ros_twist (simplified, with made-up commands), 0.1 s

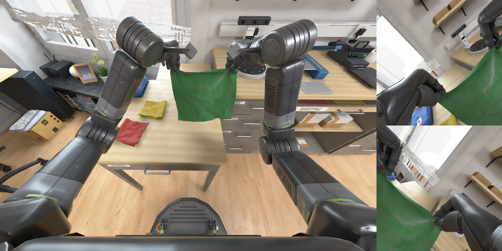R 566 -156 1085, 36 7 -93, 91 20 37, 0, tips 13 42 125, 23 51 126, 3 51 126, -12 46 122, -28 88 110. L 569 49 1085, 36 -8 -93, -91 19 -37, 0, tips 15 -42 125, 23 -51 126, 4 -48 125, -12 -47 122, -28 -49 109. Base. Head 0 49. Camera 106 -1 1339, 60 0 -80, 0 -100 0

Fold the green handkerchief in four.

right_twist: {linear: {x: -0.006, y: 0.003, z: 0.004}, angular: {x: 0.00, y: 0.00, z: 0.00}}
right_gripper: {position: 0.000}
right_thumb: {thumb_x: 0.000, thumb_y: 0.000, thumb_z: 0.000}
right_index: {index_x: 0.000, index_y: 0.000, index_z: 0.000}
right_middle: {middle_x: 0.000, middle_y: 0.000, middle_z: 0.000}
right_ring: {ring_x: 0.000, ring_y: 0.000, ring_z: 0.000}
right_little: {little_x: 0.000, little_y: 0.000, little_z: 0.000}
left_twist: {linear: {x: -0.006, y: 0.003, z: 0.004}, angular: {x: 0.00, y: 0.00, z: 0.00}}
left_gripper: {position: 0.000}
left_thumb: {thumb_x: 0.000, thumb_y: 0.000, thumb_z: 0.000}
left_index: {index_x: 0.000, index_y: 0.000, index_z: 0.000}
left_middle: {middle_x: 0.000, middle_y: 0.000, middle_z: 0.000}
left_ring: {ring_x: 0.000, ring_y: 0.000, ring_z: 0.000}
left_little: {little_x: 0.000, little_y: 0.000, little_z: 0.000}
cmd_vel: {linear: {x: 0.146, y: 0.010}, angular: {z: -0.01}}
head: {pan: 0.00, tilt: 0.00}
